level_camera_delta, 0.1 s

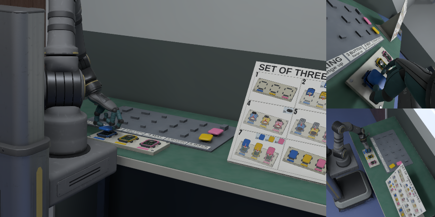R -138 479 1561, 0 100 0, 88 -1 -47, 21, tips 14 16 91, 14 61 92, 5 38 53. Base. Camera 503, 1 25 97, 100 -6 0

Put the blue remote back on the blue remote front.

R501503502500500500485t500505499i501495498m500500500
